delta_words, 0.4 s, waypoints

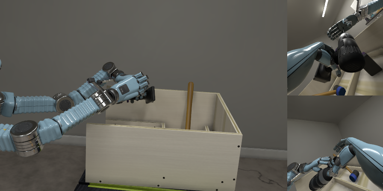R -41 408 1543, -16 37 92, 85 -42 32, 100, tips 16 31 126, 25 147 127, 7 147 127, -12 148 122, -28 151 106. L -8 505 1673, 39 86 -34, -48 50 72, 51, tips 14 -47 128, 25 -110 129, 7 -119 129, -12 -125 123, -27 -122 107. Camera 766, 2 28 96, 100 -6 0

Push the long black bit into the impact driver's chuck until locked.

R right 26 up 18 near 18 tipaway 0 open 2t500499501i500500500m500500500r500500500l501499500 L left 1 up 3 near 1 ccw 1 tipleft 1 close 18t504486501i500503499m499509497r500504500l499504502
